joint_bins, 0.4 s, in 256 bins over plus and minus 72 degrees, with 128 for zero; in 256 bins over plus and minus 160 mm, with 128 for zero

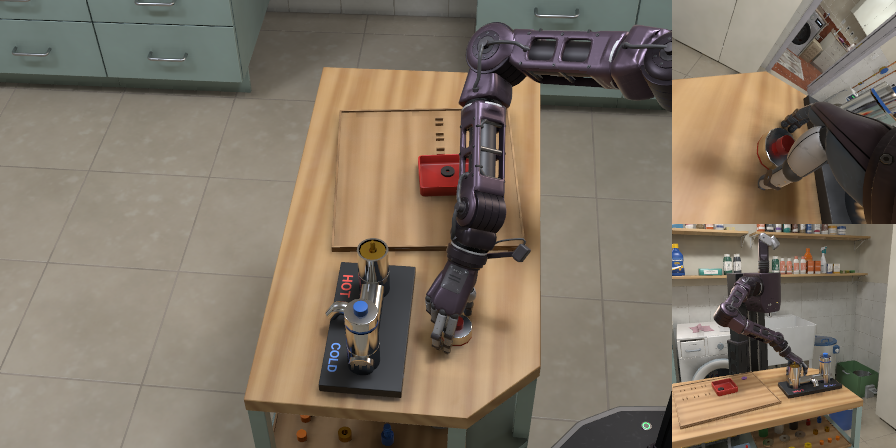R joints 59 60 -102 114 27 -33 49, 411 -160 16, 0 0 -100, 81 59 0, 72, tips 13 -3 105, 20 81 106, 5 82 105, -9 34 55, -18 33 50. Torso joints 763. Base. Camera 885 755 1319, -21 -67 -72, -93 35 -6

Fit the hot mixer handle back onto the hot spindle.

128 128 128 128 128 128 128 198 128 131 128 128 125 128 128 124 128 128 128 128 128 128 128 128 128 128 128
